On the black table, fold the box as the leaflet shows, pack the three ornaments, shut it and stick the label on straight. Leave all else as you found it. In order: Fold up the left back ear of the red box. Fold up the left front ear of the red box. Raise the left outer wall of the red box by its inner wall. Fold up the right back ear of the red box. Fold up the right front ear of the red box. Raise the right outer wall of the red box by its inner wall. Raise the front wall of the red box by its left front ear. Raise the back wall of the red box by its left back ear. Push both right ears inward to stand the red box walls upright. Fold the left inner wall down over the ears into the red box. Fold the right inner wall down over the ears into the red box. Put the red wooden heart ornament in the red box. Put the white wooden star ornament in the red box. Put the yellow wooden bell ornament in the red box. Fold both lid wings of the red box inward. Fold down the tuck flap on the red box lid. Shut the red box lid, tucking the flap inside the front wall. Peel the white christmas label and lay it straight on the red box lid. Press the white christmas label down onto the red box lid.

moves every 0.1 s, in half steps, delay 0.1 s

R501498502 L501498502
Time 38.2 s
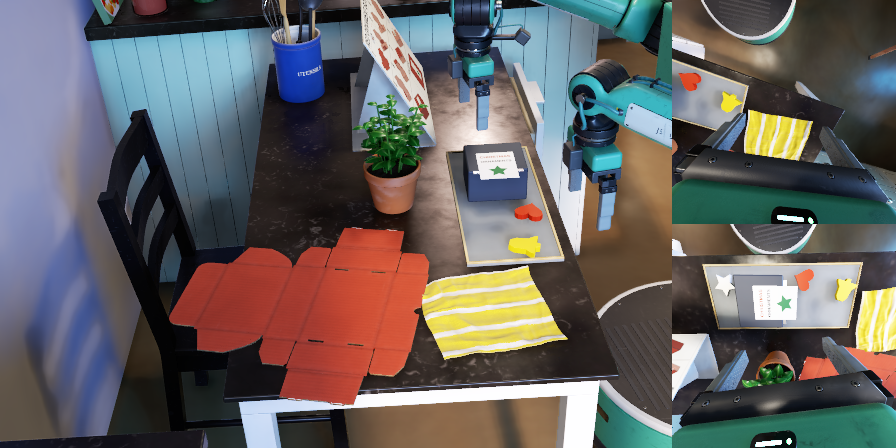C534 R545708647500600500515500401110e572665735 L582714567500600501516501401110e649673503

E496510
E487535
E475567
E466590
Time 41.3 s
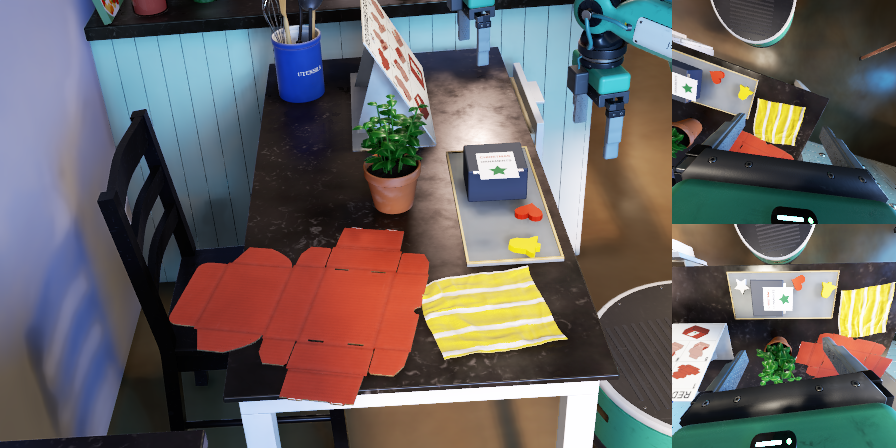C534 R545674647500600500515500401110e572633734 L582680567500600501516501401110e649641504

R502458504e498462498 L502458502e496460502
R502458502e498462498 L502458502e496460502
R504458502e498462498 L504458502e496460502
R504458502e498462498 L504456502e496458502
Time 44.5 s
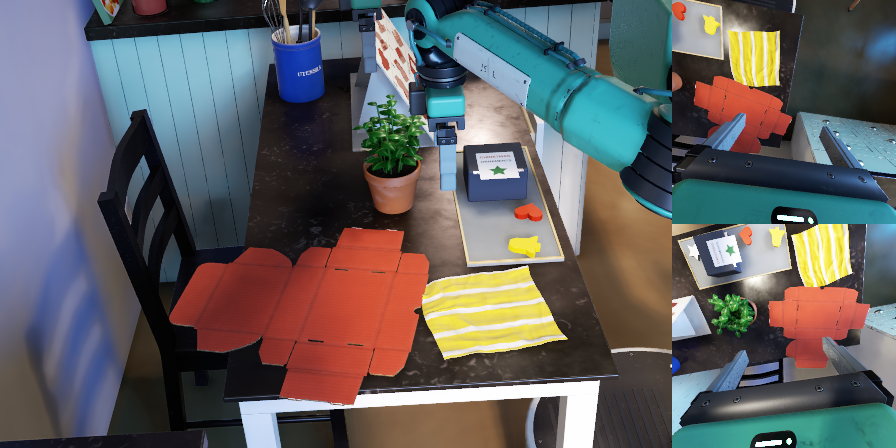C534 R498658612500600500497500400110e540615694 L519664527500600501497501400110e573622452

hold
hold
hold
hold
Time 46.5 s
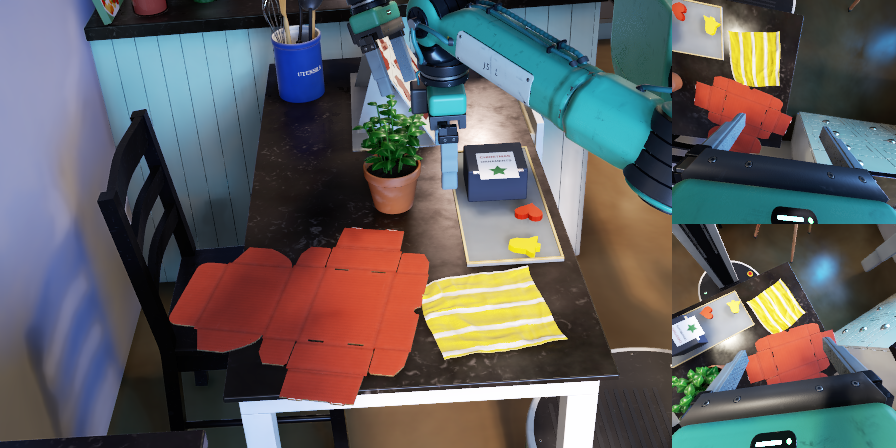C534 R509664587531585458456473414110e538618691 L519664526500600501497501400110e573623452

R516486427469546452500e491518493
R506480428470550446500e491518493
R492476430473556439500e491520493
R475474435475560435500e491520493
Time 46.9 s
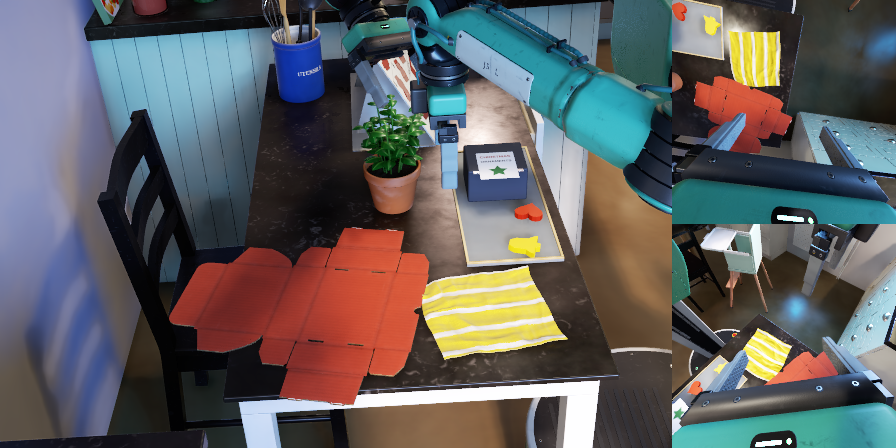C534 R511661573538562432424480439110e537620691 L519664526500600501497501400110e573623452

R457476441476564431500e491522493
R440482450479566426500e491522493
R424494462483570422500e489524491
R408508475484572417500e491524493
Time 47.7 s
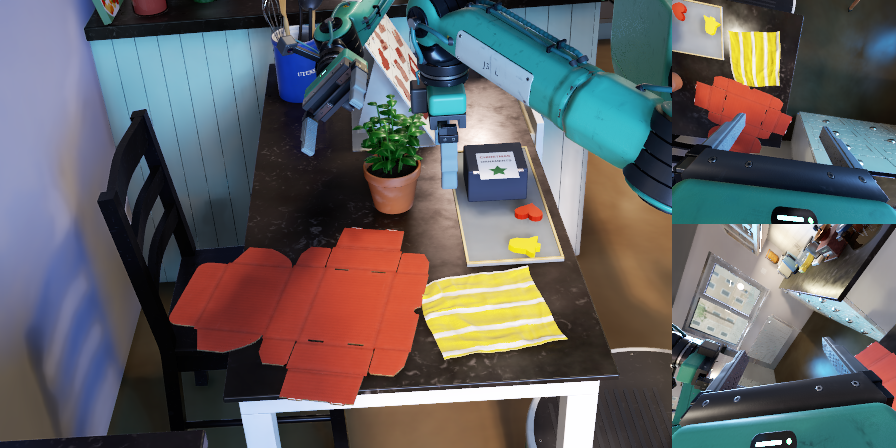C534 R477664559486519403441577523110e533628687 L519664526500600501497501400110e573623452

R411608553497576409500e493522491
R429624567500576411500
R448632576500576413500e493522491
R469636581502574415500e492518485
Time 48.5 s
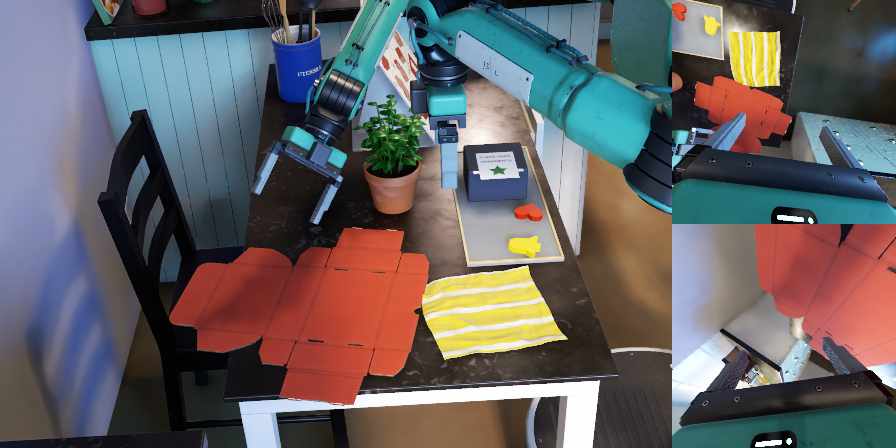C534 R456717588451570448581559504110e531636685 L519664526500600501497501400110e573623452

R531562560504564441500e495498477
R532540552505562447500e495496477
R530524542503560451500e497494478
R527512531502556457500e496494474
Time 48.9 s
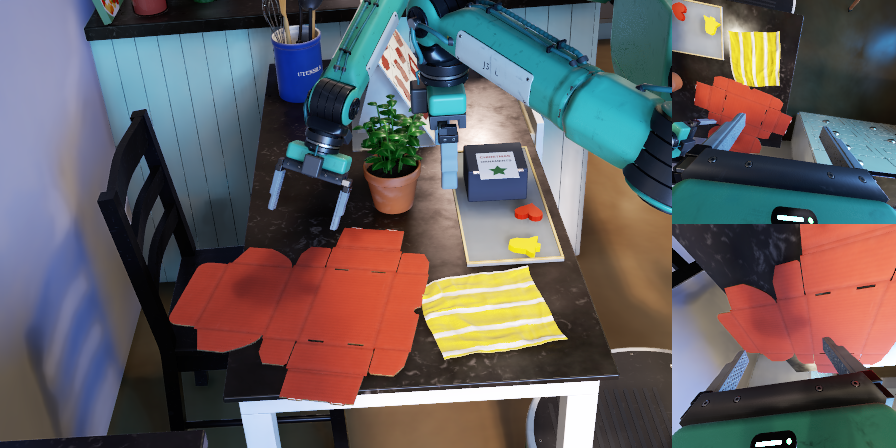C534 R462730601468590470590520462110e530634680 L519664526500600501497501400110e574623452

R525502523503550463500e496492474
R523492517501546467500e496490474
R520488513502540473500e497492476
R515488508501534478500e499494482
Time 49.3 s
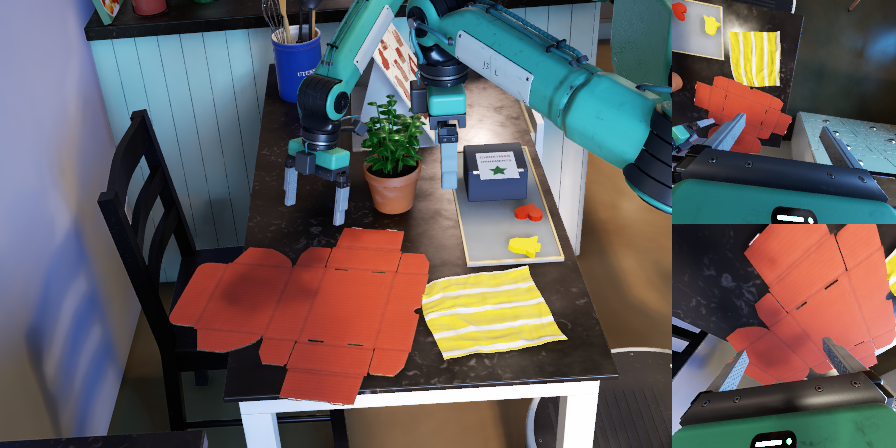C534 R466730605484597480572497431110e530631676 L519664526500600501497501400110e573623452

R515486504501528482500e498498484
R513486504502524484500e498500486
R510490503500518488500e498500488
R506492501499512494500
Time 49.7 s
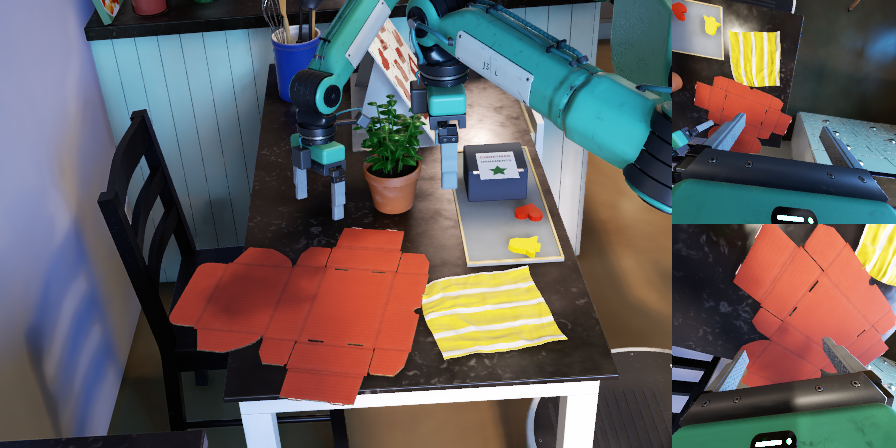C534 R469728606494598483555489417110e530628673 L519664526500600501497501400110e573623452

hold
R502498502500500498500
hold
R502498502500500500500
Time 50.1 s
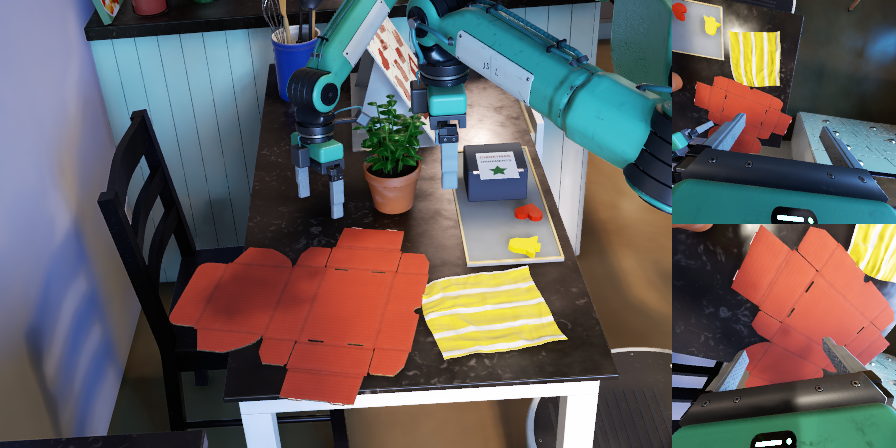C534 R469728606496598483552487416110e530628672 L519664526500600501497501400110e573623452

hold
R509500495500494502490 L491508505500500500460
R521510477501480504500e494526499 L460534514500504500460
R529518462501470506500e490546503 L432556520502506500460
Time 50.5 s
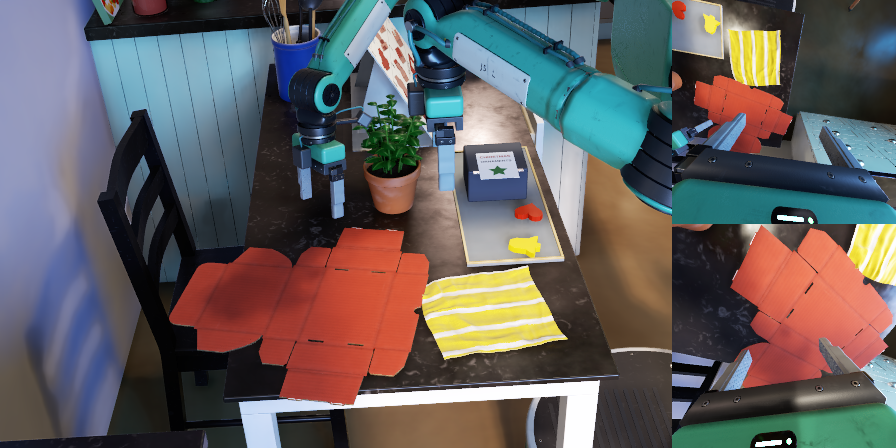C534 R471728604496598483555488417100e530628672 L517666527500600501497501400098e573623452

R531522459501466506500e492542497 L420566521502506500473
R532520457501464506500 L420566521502506500500
R536520457501464506500 L424564523502506502500
R536522457501464508500 L424562521502506502500e443520542
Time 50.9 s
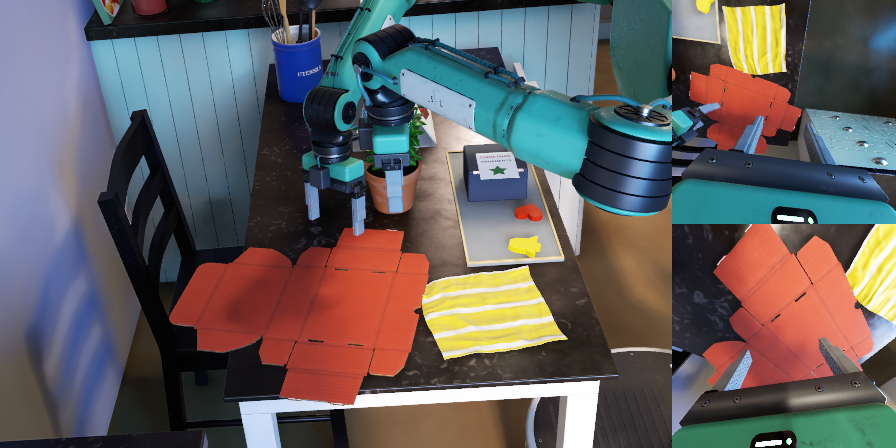C534 R477733595496598483575492435100e528635671 L499681531502600502492502400060e562626459

R533526461501466506500 L422562523502506502500e444520546
R527534466501466506500 L420564523500506502500e442524551
R521542475501464506500 L420566523500506502500e445528552
R516550484501466506500 L420564523502506502500
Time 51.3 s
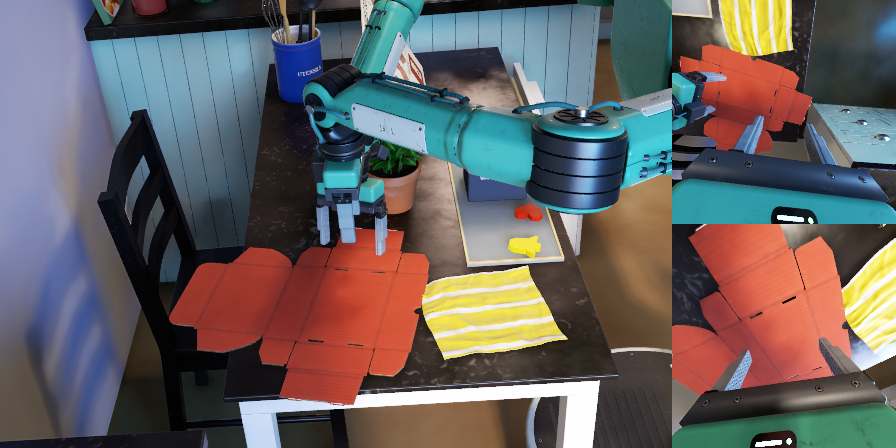C534 R484741585496598483592497460100e527640664 L480697536502600503487504401060e547632471

R509562493501470506500 L422564521502506502500
R504556499501478504500 L422564521502506502500
R502530502500490502500e499526490 L424566523502506502500
L430572522502506502500
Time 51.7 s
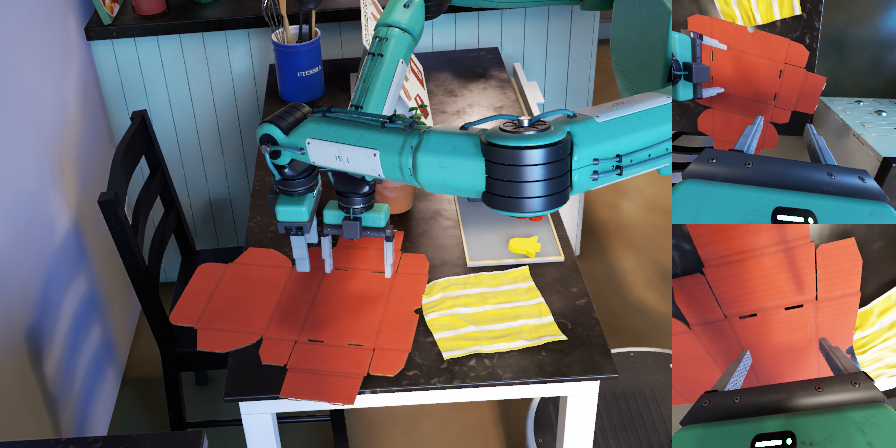C534 R485752584496599483597500475100e526648663 L464710540502600505483505402060e539639480

L440578519502506502500e461554566
L451586513502506502500e467552563
L467594511502506502500
L481600507500504502500
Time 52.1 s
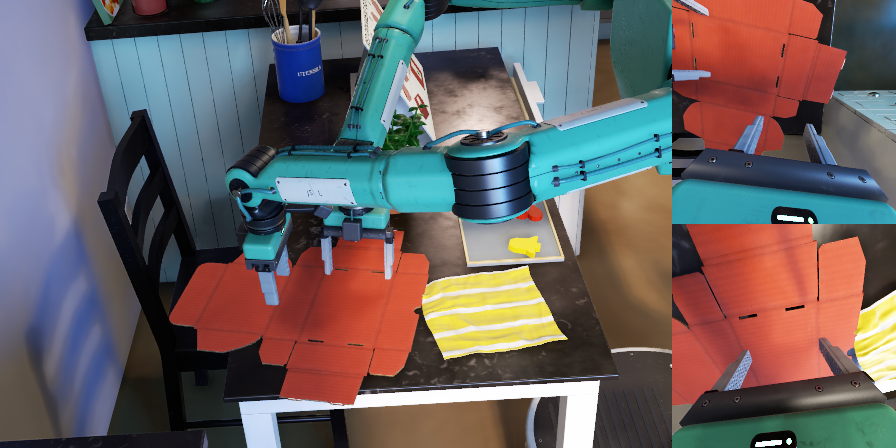C534 R484752584495598483597500476100e526648662 L451731543503600507478507403060e530653496

L494602503500504502500
L500584502
L502544502
hold
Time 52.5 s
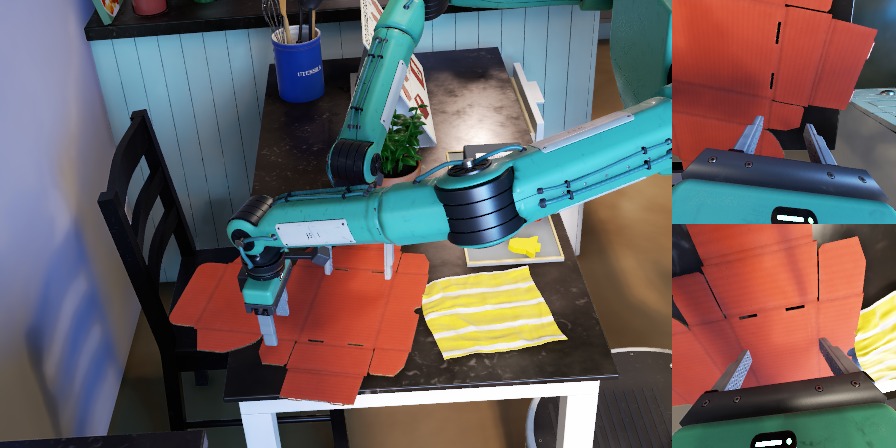C534 R484752584495599483597500476100e526648662 L450749543502600507476507403060e529663500

hold
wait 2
R502498502
L504494501
R505496503 L505494503
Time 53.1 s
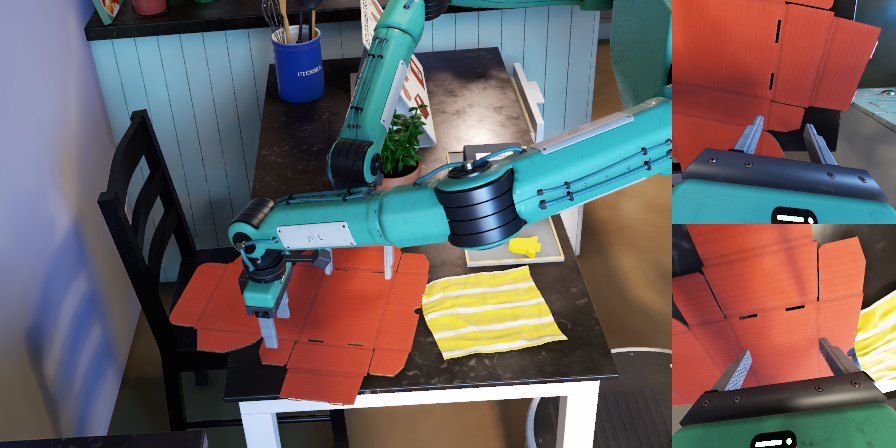C534 R485752584495598483597500475100e526648662 L450749543502600507476507403060e529663500

hold
hold
hold
R493516495 L499514494
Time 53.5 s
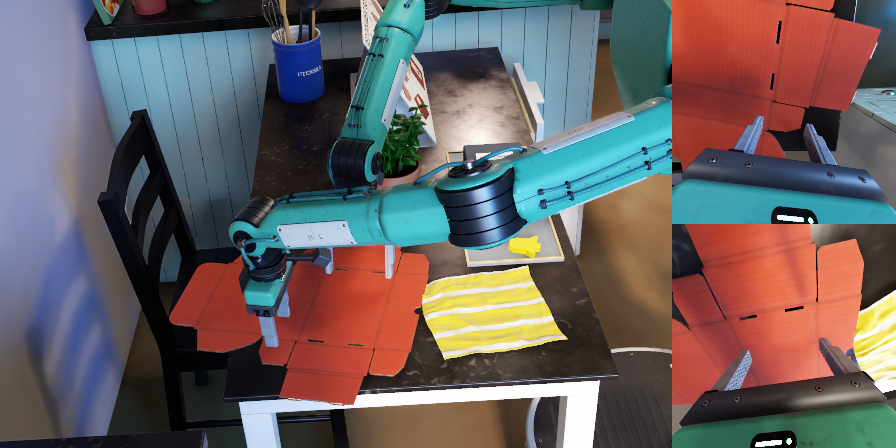C534 R485752585495598483597500475100e526648662 L450749544502600507476507403060e529663500

R487534492500498500500 L494528489e499520518
R493536493 L497522492e498512516
R498524498
R502518502 L502496502
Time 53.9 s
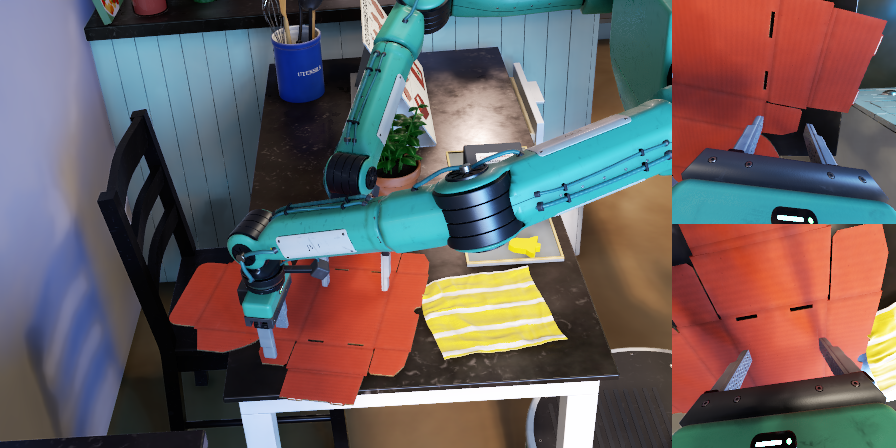C534 R483759583496599484597500476100e526654659 L449753542502600507476507403060e528665501

R505518503 L504496501500498502500
R505520503
L500500500500500500500
hold
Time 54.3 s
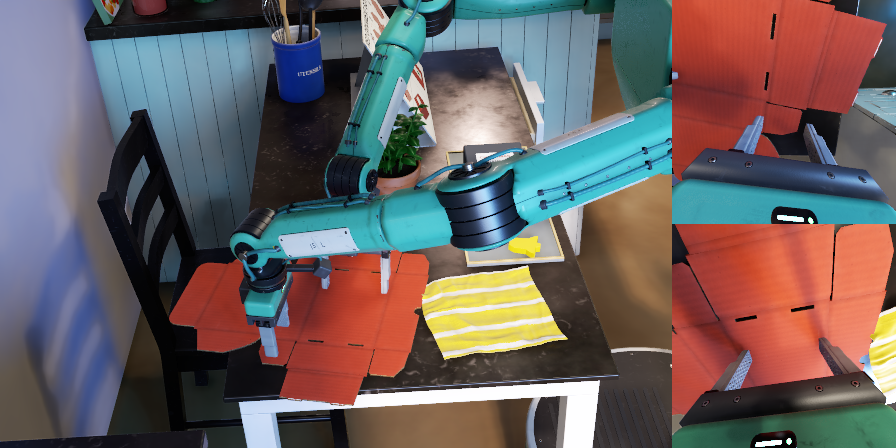C534 R482759583495598483597500476099e526655659 L450753542501600507477507403060e529665501

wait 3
L500498502
L500500502
L500500502
hold
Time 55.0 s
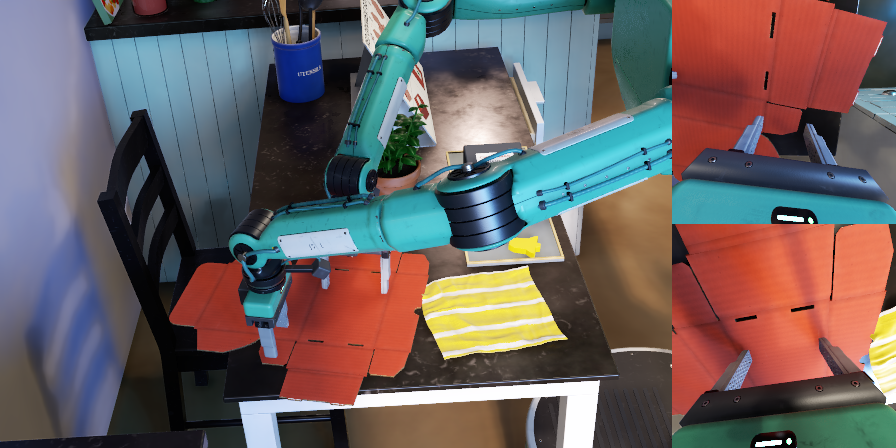C534 R482759583495598483597500476099e526656659 L450753542501600507477507403060e528665502

hold
L500524502
L500550502
L500548502
L500528502
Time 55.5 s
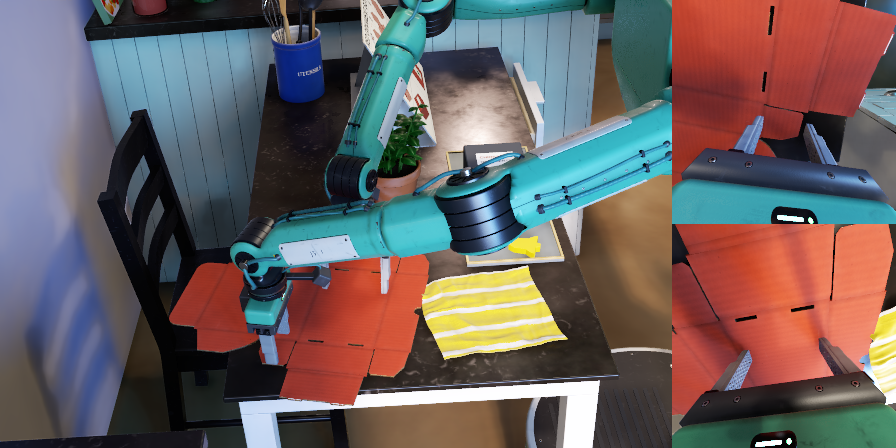C534 R482759583495598483597500476099e526655659 L450760542502600507477507403060e528670505

L501516510
L504514518
L504504518
L504494518
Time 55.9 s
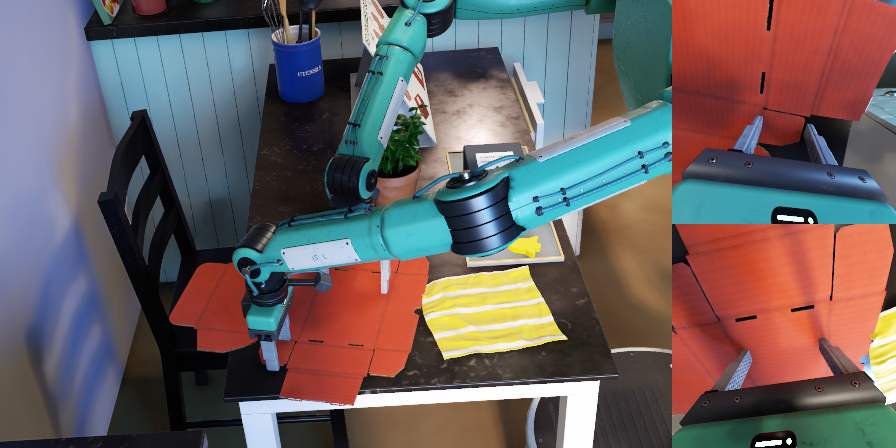C534 R482759583495598483597500476099e526656659 L450761542501600505477505403062e528671506

L504480516
L505466520
L508460527e498476498
L511458537e494476503
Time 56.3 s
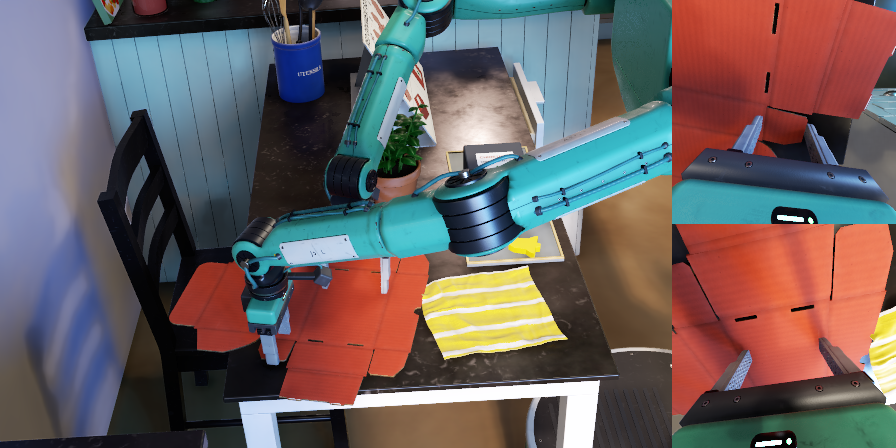C534 R482759583495599484597500476099e526655659 L450756544501600505477506403063e528667504

L515462546e495478507
L516468556
L520480568510500497507
L521494576518500496500
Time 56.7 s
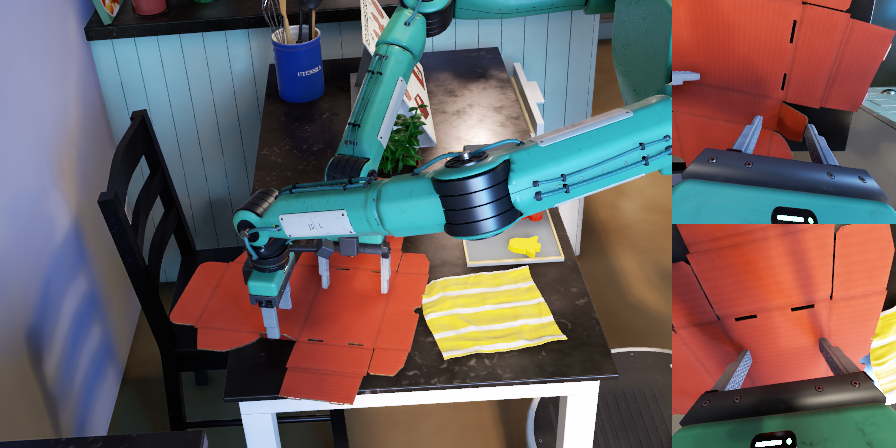C534 R482759583495599484597500476100e526656659 L451748550500600504477504403063e527662504

L521516576523502493500
L518538568527502492500
L513556551527500494500
L508560531525500494500e506552511
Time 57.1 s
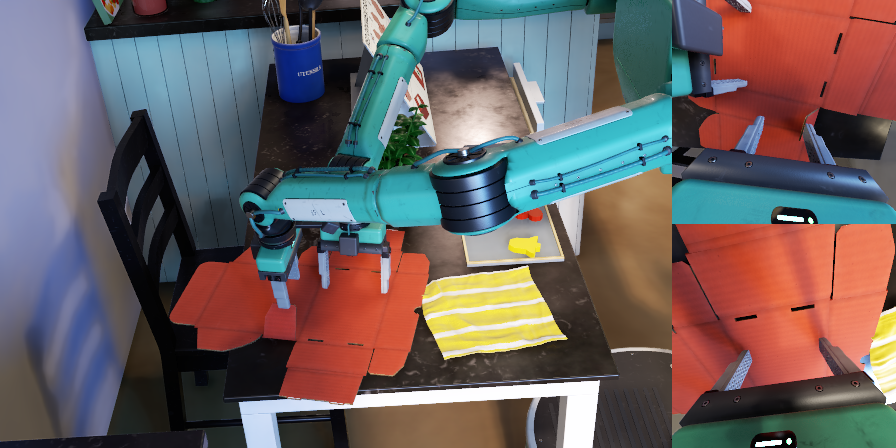C534 R482759583495598483597500476100e526656659 L455749567505598519477520405060e527668508

L505540520522500497500
L505524505516500498500
L509480489504500499500
L518444471494500501500
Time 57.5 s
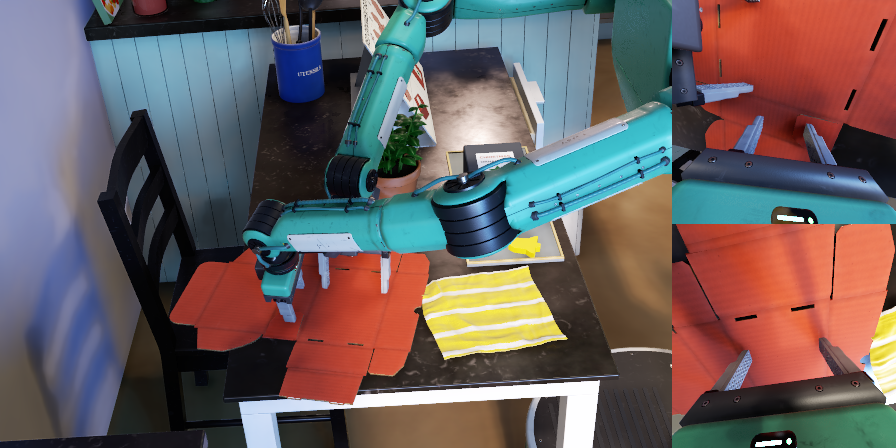C534 R482759583495599483597500476100e526655659 L456756570507595532478533408060e528673508

L529434447488500502500e511444438
L541448430488500502500e522448426
L547468421488500502500e528460425
L553480418488500502500
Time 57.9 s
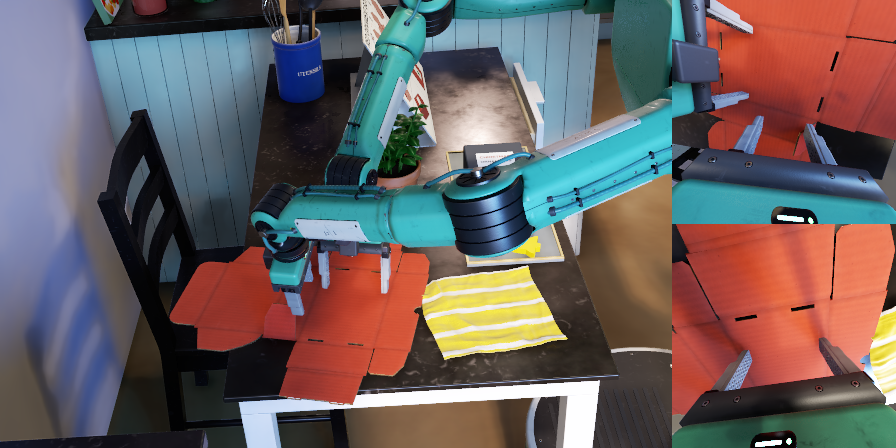C534 R482759583495599483597500476100e526655659 L462745560505597525478526406060e531663494

L560498425488500502500
L567514434488500502500
L573528443488500502500
L576536449488500502500e537494450
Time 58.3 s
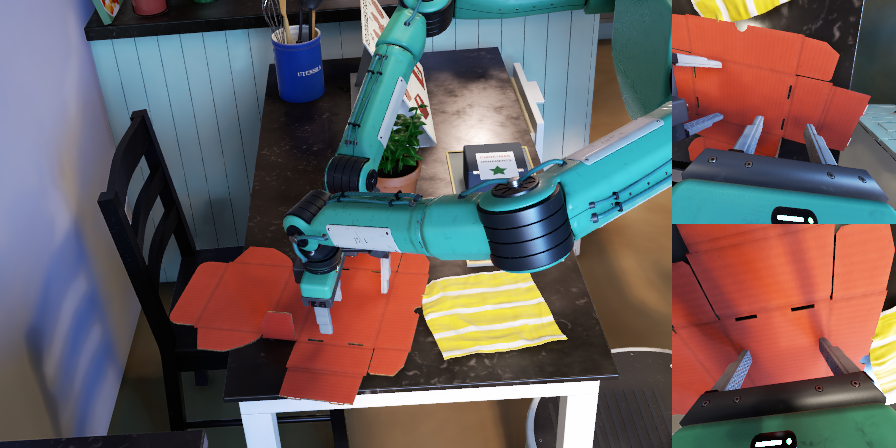C534 R482759583495599484597500476100e526655659 L475744543503599517477517404060e540658478

L578540453488500502500e533496459
L571536458488502502500e529500466
L543522476
L515508494498500500500
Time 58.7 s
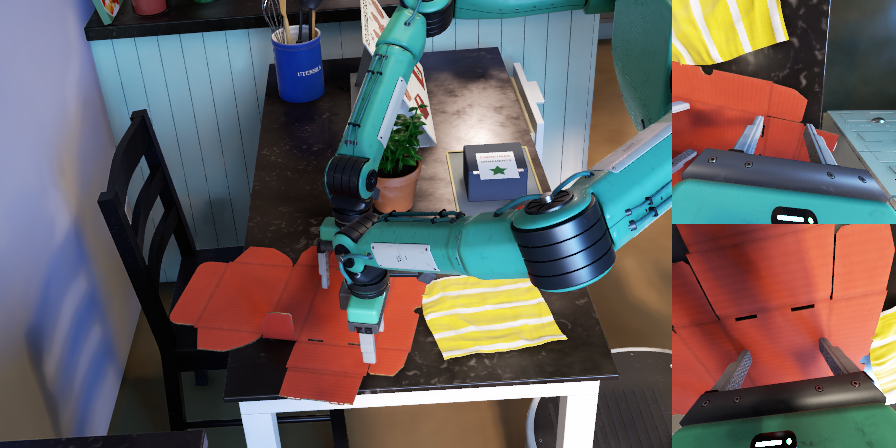C534 R482759583495599484597500476100e526655659 L491752532501600508477508403060e548657467

hold
hold
hold
hold
L498524502
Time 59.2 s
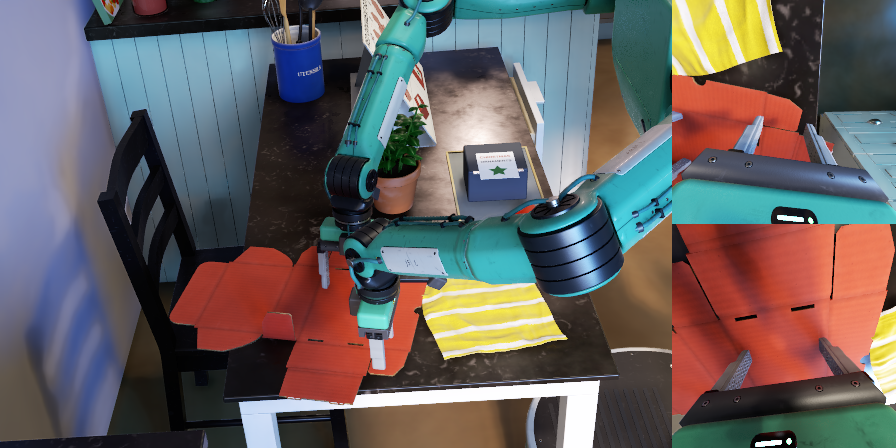C534 R482759583495599484597500476100e526655659 L493753531501600507477507403060e549657466

L497546505498500498500
L499544504
L501528506
L503514510
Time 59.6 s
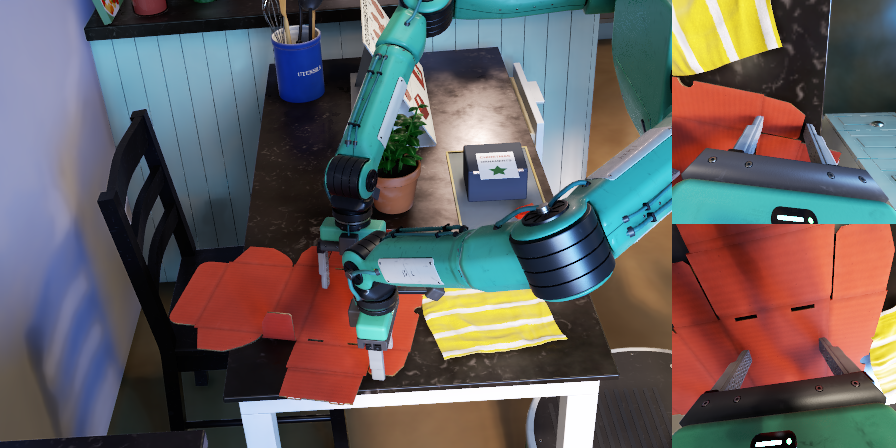C534 R482759583496599484597500476100e526655659 L493760532502600506477506403060e547661469

L504512518
L506504517
L506494517
L504480516e498490500
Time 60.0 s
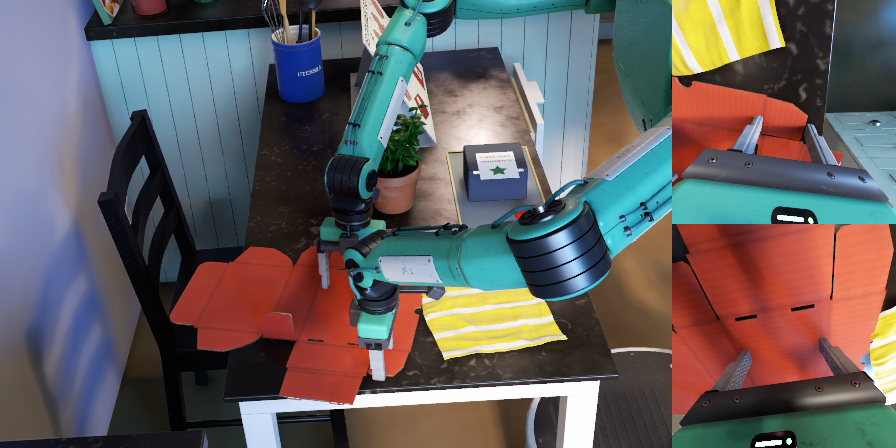C534 R482759583496599484597500476100e526655659 L493761533501600504477505403062e546661470

L504466518e500482498
L508460527504502499500e496482503
L509458535
L510462545
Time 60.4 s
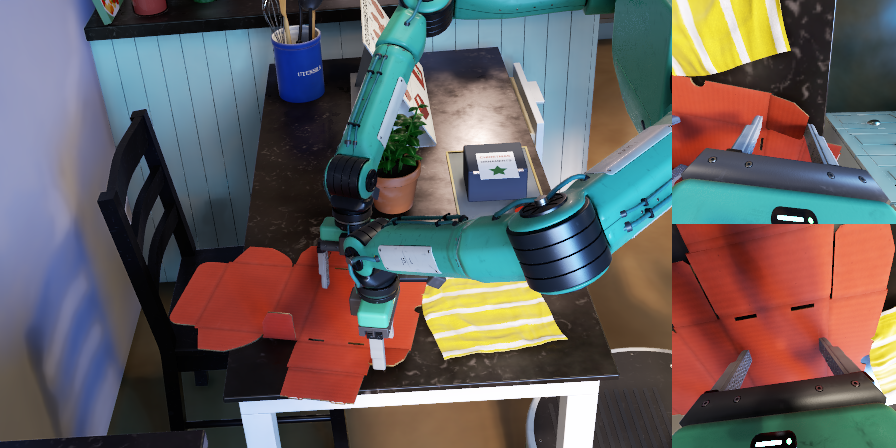C534 R482759583496599484597500476100e526655659 L494755535502600505477505403063e546658469

L512468557506500499506
L516478568512502498500
L519494576518502496500
L519516576523502495500
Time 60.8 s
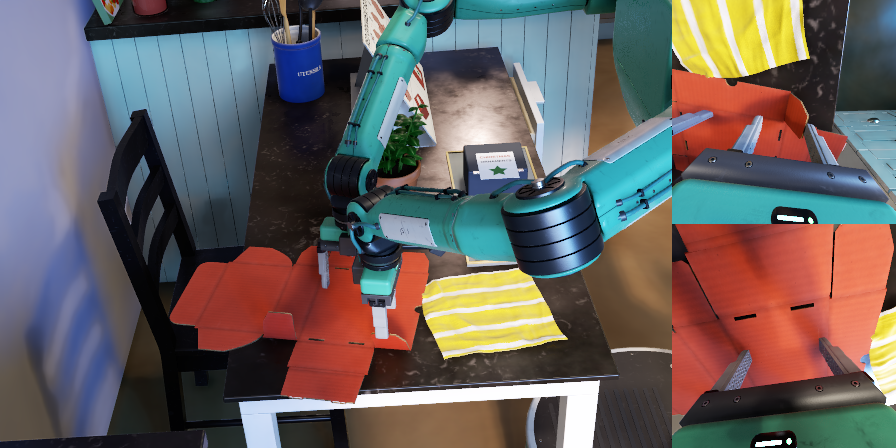C534 R482759583496599484597501476100e526656659 L496746544502600505477505403061e544654472

L517538566527502494510e495536509
L511556547529502494500
L507558535527500494491
L505540520522500497500
